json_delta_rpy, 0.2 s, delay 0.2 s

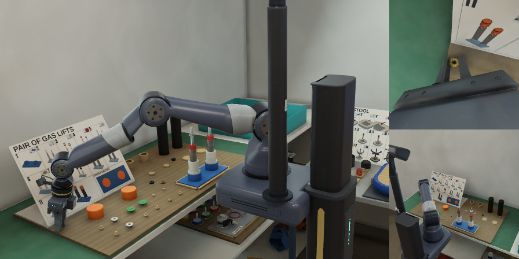R 566 488 846, 18 10 -98, 51 -86 1, 22. Base. Camera -616 1249 1589, 58 -75 -31, -80 -60 -6

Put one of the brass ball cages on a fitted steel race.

{"arm": {"position": {"x": -1.4, "y": -4.9, "z": 8.7}, "rotation": {"roll": 0.4, "pitch": 0.0, "yaw": -1.5}, "grip": 0.00}}
